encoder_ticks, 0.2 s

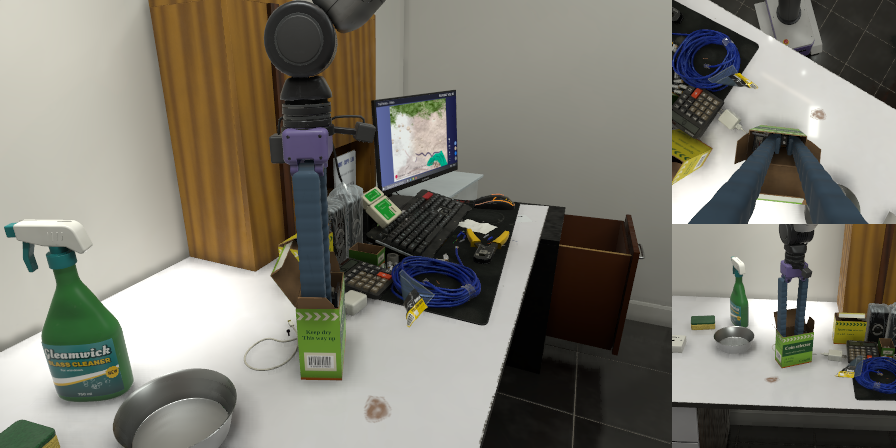R joints 18 59 72 1 49 3, 851 -263 64, 0 1 -100, 36 93 1, 15. Torso joints 205. Camera 980 312 449, -26 -90 -34, -96 28 -3
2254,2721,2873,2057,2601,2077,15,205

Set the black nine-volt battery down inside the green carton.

2250,2724,2873,2047,2598,2082,33,205
